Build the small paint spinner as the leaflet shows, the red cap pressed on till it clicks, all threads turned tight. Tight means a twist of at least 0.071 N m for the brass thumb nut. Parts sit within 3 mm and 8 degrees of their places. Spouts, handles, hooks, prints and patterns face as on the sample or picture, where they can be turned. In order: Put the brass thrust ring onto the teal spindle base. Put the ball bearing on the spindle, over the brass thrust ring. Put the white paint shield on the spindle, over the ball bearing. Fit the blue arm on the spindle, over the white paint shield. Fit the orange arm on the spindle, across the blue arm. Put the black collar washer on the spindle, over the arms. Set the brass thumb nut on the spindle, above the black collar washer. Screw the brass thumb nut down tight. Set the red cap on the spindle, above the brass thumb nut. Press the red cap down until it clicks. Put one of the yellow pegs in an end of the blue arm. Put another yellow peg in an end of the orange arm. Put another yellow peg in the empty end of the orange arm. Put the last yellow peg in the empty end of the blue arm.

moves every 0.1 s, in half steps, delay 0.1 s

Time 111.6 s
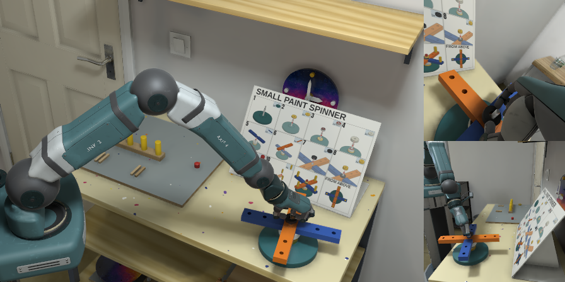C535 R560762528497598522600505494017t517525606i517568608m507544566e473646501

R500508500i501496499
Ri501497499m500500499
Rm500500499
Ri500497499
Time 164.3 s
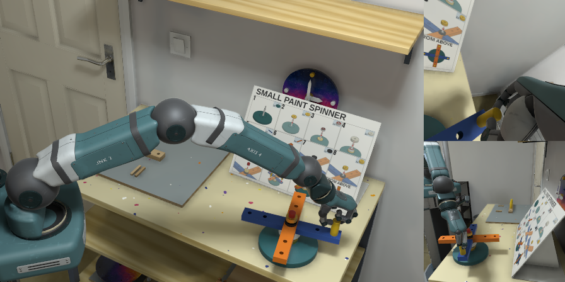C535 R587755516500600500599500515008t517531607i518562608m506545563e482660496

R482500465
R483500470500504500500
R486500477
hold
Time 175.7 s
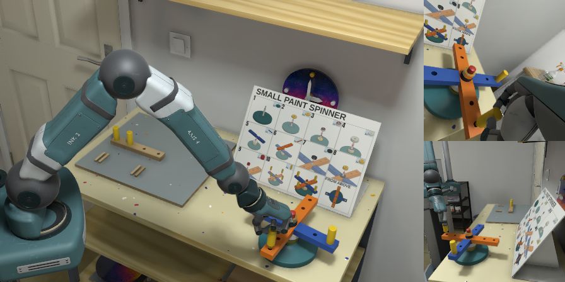C535 R543751503500600500599500510008t518531606i518562608m506545563e460629490

R500508500
R500508500
R500508500
hold
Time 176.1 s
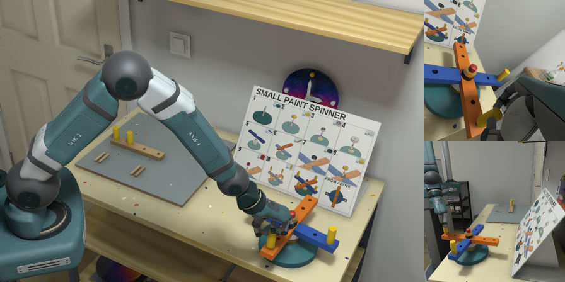C535 R543752503499600500599501510008t518531606i518562608m506545563e461630490

hold
hold
R500506500
R500514500
R500514500
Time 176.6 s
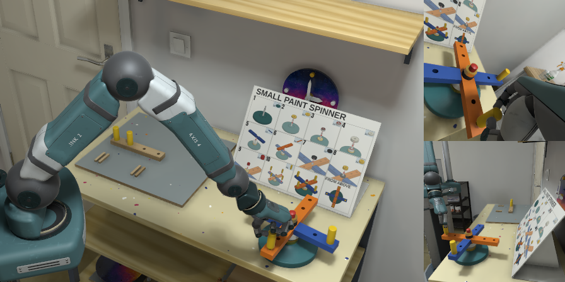C535 R543753503500600500599500510008t518531606i518562608m506545563e462631491

R500510500
Rt499503499i501492496
hold
hold
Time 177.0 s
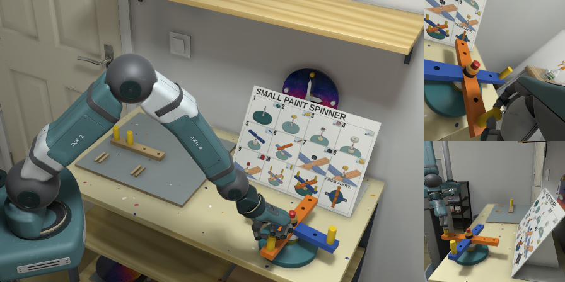C535 R543755503500600500599500510008t518531606i518562608m506545563e463632491

Rt500502499i501496498
Rt501500500i500501500
Rt500498500i500502500
Rt500495501i500504500
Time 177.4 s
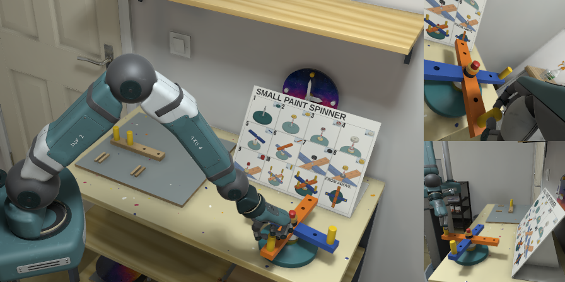C535 R543755503500600500599500510008t518531606i518563608m506545563e462632491

Rt499495500i499504500
Ri499504500m500500501
Rt500499499m500499505
Rm500498507
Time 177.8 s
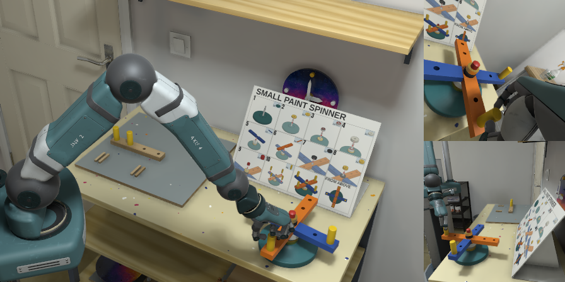C535 R543755503500600500599500510016t517525607i517568608m506545563e462632491

R500488500i500500499m500499507
R499468502m500500506
R485458519500496500500m500501504
R461464551500488500500
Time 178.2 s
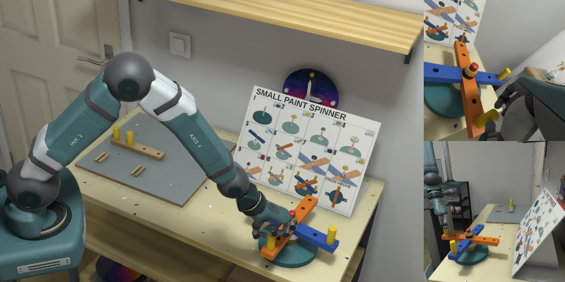C535 R543751503500600500599500511015t517526606i517568608m506543572e459629491

R440476576500482500500
R432486585500480500500m500500501
R430492588500478500500
R431496591500478500500
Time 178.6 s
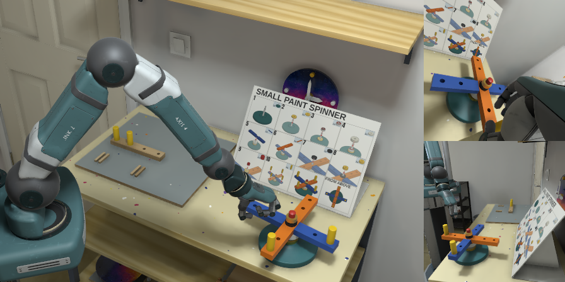C535 R531746518500600500597500523015t517526606i517568607m506544574e450623496

R431498591502476501500
R431498591502476501500
R430498593502476501500
R428502592501474503500
